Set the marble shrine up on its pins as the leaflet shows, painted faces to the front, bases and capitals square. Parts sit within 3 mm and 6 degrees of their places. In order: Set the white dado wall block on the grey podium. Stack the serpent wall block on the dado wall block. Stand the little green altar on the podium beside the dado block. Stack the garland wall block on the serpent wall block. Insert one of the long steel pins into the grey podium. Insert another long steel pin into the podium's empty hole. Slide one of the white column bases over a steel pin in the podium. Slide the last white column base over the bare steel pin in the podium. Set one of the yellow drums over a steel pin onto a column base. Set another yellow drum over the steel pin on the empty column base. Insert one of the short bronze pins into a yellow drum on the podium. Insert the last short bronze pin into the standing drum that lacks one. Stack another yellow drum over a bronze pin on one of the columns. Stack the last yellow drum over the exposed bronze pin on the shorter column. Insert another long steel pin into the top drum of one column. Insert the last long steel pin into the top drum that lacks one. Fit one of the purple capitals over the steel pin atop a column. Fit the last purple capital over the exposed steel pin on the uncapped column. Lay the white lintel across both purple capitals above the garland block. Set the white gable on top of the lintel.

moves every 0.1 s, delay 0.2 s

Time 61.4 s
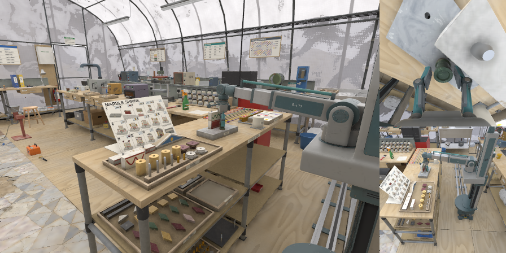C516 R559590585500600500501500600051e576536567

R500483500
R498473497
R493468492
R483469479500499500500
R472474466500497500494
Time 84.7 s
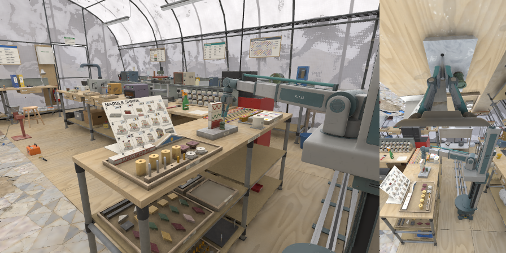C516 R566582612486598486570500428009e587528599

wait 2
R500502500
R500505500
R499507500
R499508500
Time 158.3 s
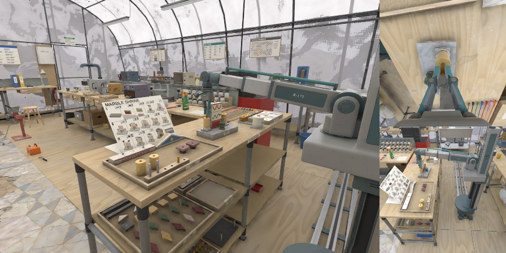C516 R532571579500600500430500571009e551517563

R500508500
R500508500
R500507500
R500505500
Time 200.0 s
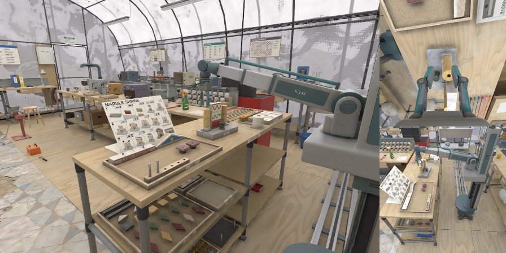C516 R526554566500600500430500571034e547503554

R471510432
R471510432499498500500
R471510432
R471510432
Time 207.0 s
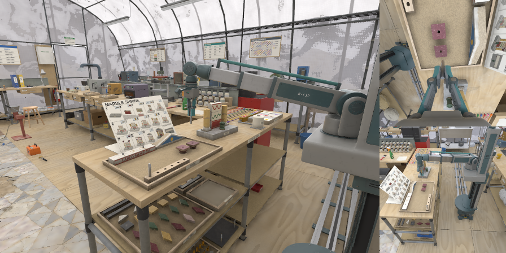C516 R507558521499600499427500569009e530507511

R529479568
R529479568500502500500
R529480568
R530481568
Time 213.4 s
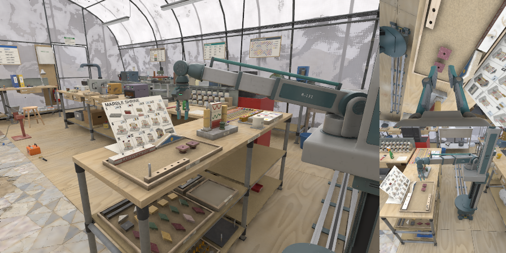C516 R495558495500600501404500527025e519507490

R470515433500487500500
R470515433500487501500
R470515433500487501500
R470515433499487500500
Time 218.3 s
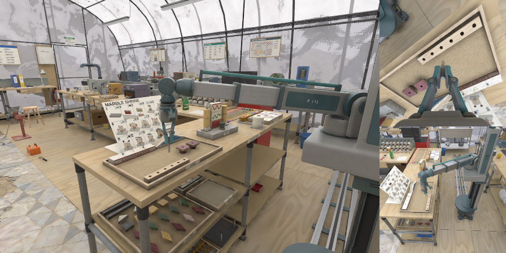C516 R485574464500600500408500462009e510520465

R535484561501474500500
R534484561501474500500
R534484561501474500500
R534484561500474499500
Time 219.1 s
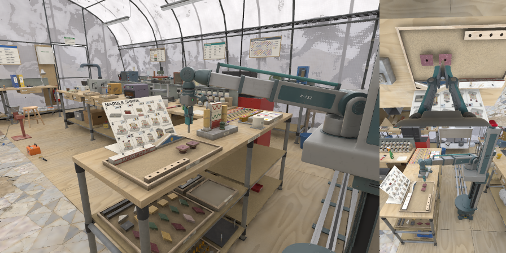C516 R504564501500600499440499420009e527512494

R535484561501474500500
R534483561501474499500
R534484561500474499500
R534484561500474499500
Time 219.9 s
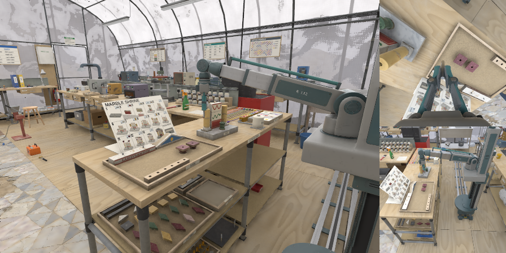C516 R526554540500600499492499400009e546504527

R534484561501474500500
R535483561500475500500
R535484561500475499500
R534484561500474499500
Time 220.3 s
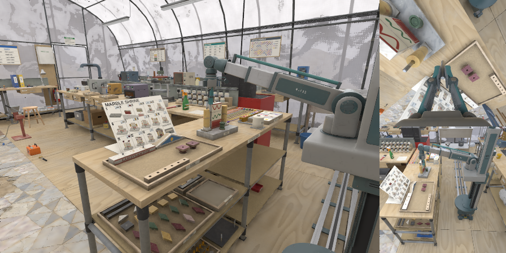C516 R536549559500600500520500402009e555499544

R534484561501474500500
R534484561501475500500
R535483562501476500500
R535483562501479500500
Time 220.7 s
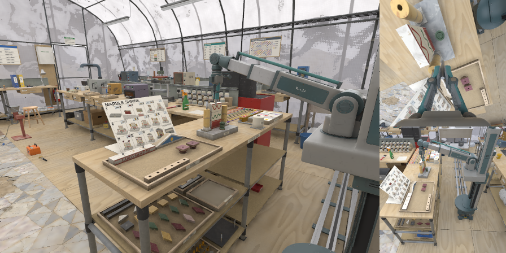C516 R547544579500600500547500411009e564495561

R535484562500482500500
R534490559500486499500
R530497553500491499500
R523510541501495499500
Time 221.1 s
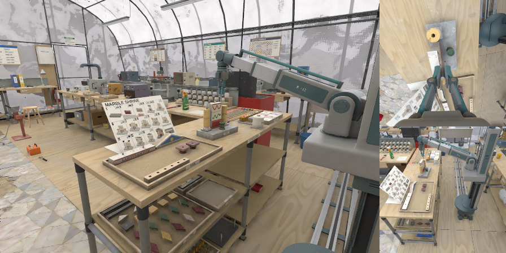C516 R558538599500600500565500424009e573490578

R515520527501497500500
R508523514
R504521506
R501517502
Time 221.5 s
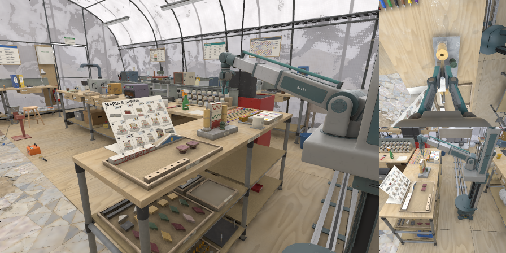C516 R565542611500600500570500429009e579491591

R500513500
R500508500
hold
hold
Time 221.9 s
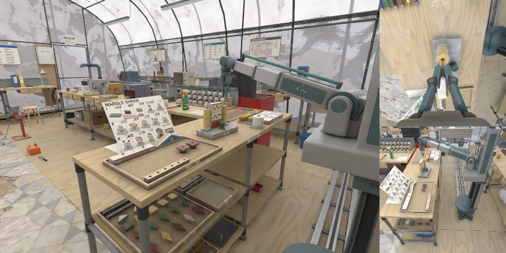C516 R566547612500600500571500429009e580497592

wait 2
R500501500
R500503500
R500506500
R500507500
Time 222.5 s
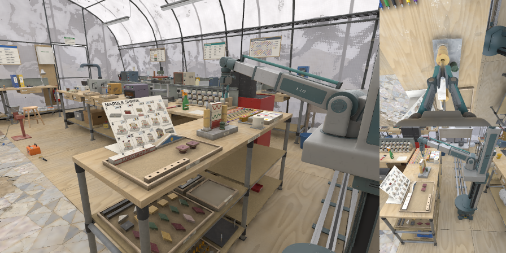C516 R566548612500600501570500429009e580497592

R500508500
R500508500
R500508500
R500507500
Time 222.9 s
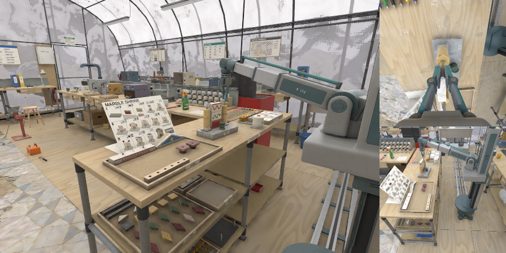C516 R566550612500600501570500429009e580499592

R500507500
R500507500
R500508500
R500508500
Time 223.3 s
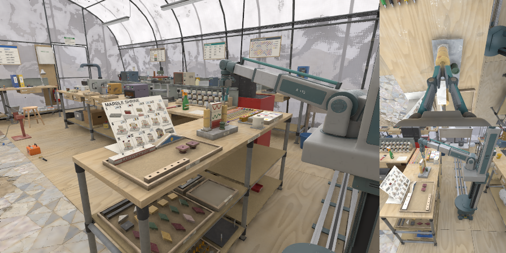C516 R566552612500600500570500429009e580501592

R500508500
R500507500
R500506500
R500505500500500500513
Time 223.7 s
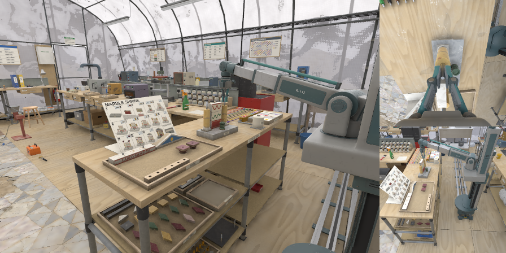C516 R566555612500600501570500429009e580503592

hold
hold
hold
hold
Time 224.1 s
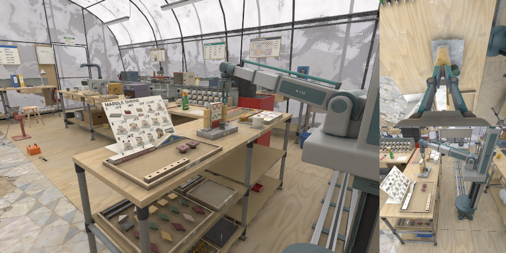C516 R566556612500600501570500429014e580505592

hold
hold
hold
hold
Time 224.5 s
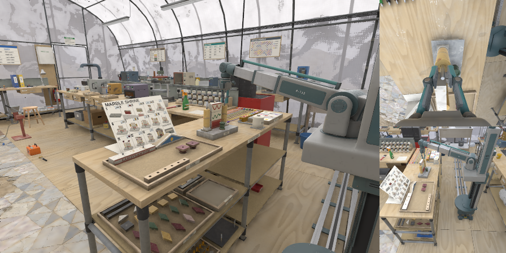C516 R566557612500600501570500429022e580505592

hold
R500492500
R500484500
R500473499
R498468498
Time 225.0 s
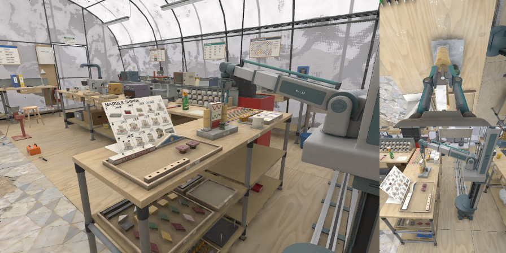C516 R566555612500600501570500429022e580504592

R490468494
R479473487
R465485478
R454497470500499500540
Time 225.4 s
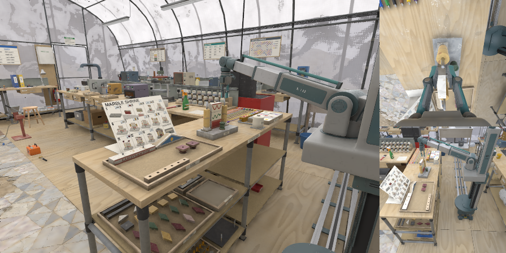C516 R564546611500600501571500429022e579497592

R449509461500499500540
R449516455500499500540
R453519449499499500540
R457520445499498500533
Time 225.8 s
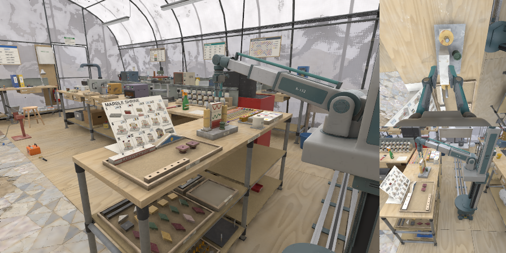C516 R548546600500600501571500430035e564495581

R461520442
R464521440500498501500
R467521438500498501500
R470520437
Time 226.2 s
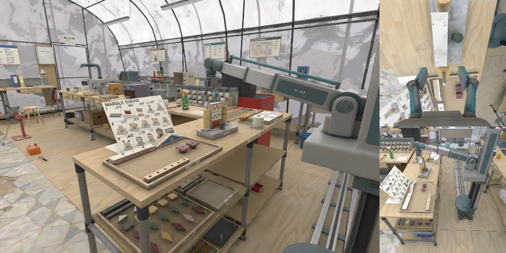C516 R537551584501600500572500431068e556500570

R471520436500498500500
R472520436500498500500
R473521435499498500500
R473520435499498500500
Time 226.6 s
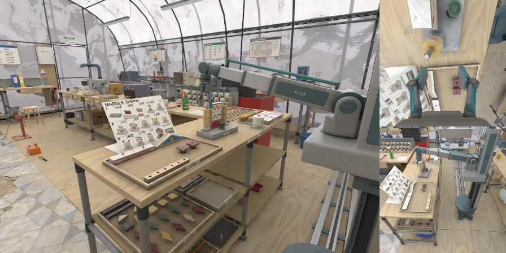C516 R527558564500600501574500432068e548505552

R473521436499498501500
R474522436
R475525437500498500500
R475529439500498500500
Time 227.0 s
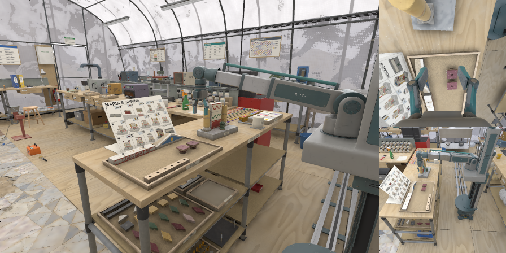C516 R518564543500600500575500434068e541511534

R477537445
R480543452
R486544466499499501500
R492541478
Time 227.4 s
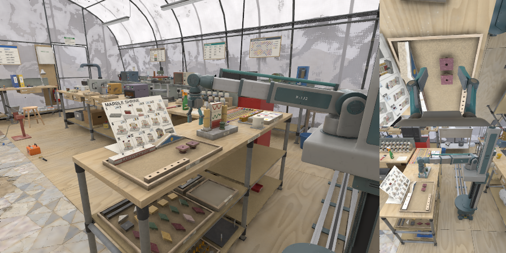C516 R511574524500600501576500435068e535519517

R496533489
R498525495
R500518498
R500513500500500500500
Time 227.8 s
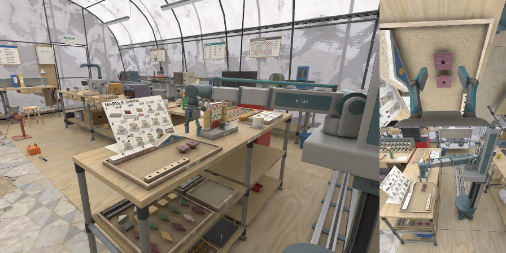C516 R508588517500600500577500436068e532532510

R500508500
hold
hold
hold
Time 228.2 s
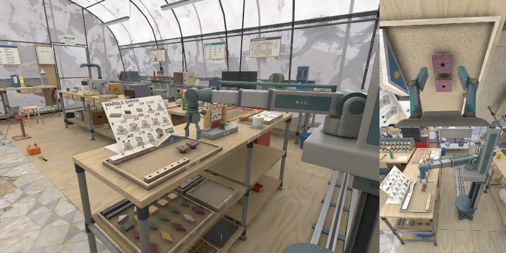C516 R508591517500600500577500436068e532534510

R500506500
R500512500
R500521500
R500527500
R500526500
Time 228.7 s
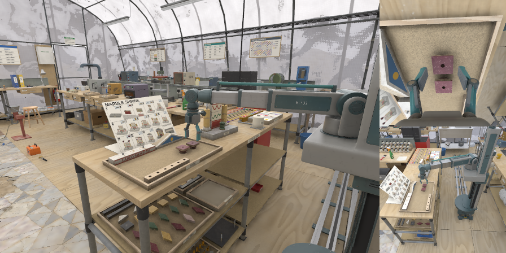C516 R508593517500600500577500436068e532536509

R500521500
R500512500
hold
hold
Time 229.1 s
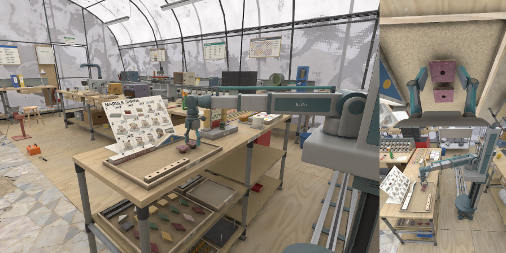C516 R508600517500600500577500436068e532543510

R500501500500500500475
hold
hold
hold
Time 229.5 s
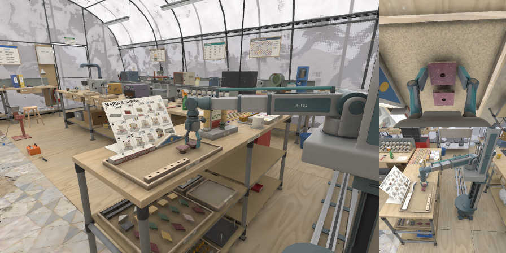C516 R508602517500600500577500436068e532544509

hold
hold
hold
hold
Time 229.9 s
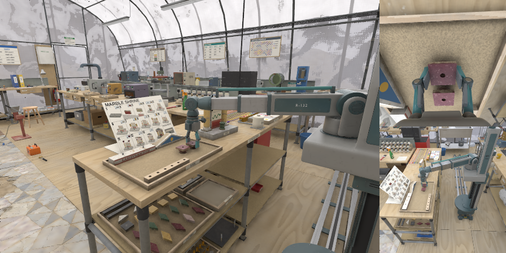C516 R508602517500600500577500436053e532544510

R500493500
R502486502
R509478510
R518473520
R527468531500501500500
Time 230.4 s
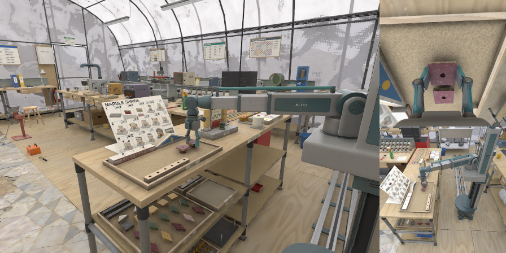C516 R508600517500600500577500436053e532543510

R534465539
R539464545500502500500
R542464548
R543465549500502500500
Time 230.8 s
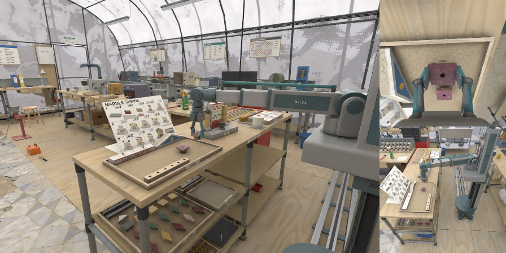C516 R516590527500600500576500435053e539535516

R543466549
R543466549501502499500
R543466549501502499500
R542466549
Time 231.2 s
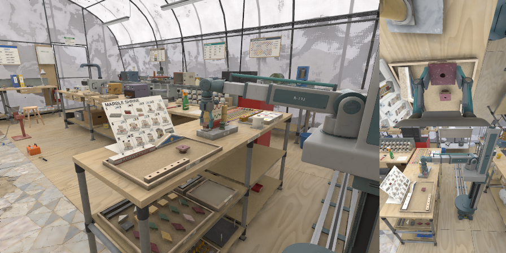C516 R530579543499600499575500434053e551525529

R542466550500502500500
R541466551500502500500
R540466552
R538465552500502499500
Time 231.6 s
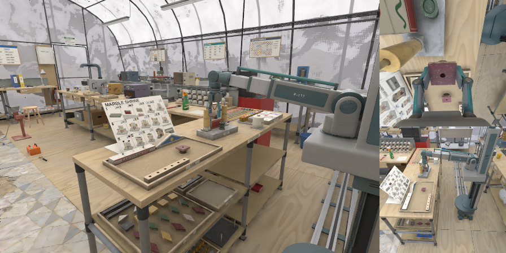C516 R543568558500600500574500432053e562516542

R537465553
R535465555500502500500
R532466557501502500500
R527466559501502500500
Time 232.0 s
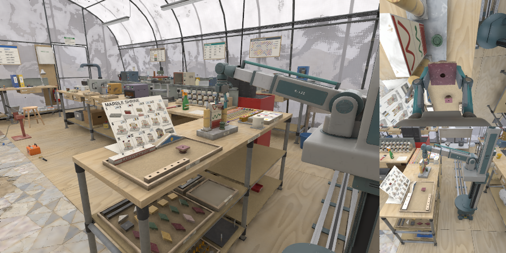C516 R555557575500600500572500431053e572507557

R521467561
R515468562500502499500
R510473561
R507482552
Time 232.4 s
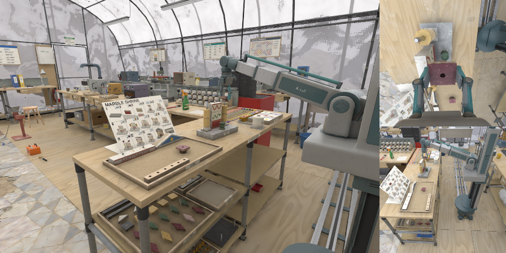C516 R563546594500600500571500430053e579497574

R505492540
R503502524
R501509512
R500512504
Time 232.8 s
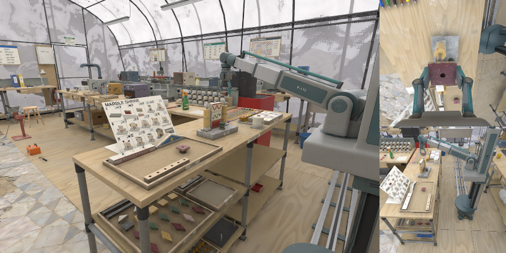C516 R566541611500600500570499429053e580491592

R500511501
R500507500
hold
R500501500
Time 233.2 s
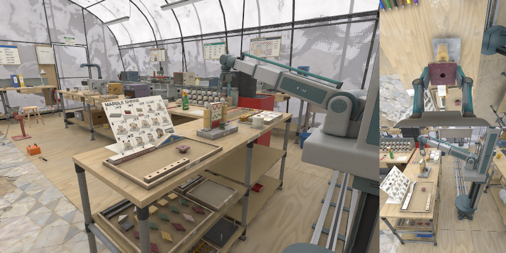C516 R566544612500600500570500429053e580494593

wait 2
R500501500
R500503500
R500505500
R500506500
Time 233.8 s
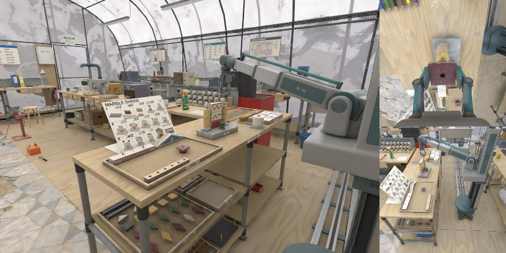C516 R566545612500600500570500429053e580495593

R500507500
R500507500
R500507500
R500507500
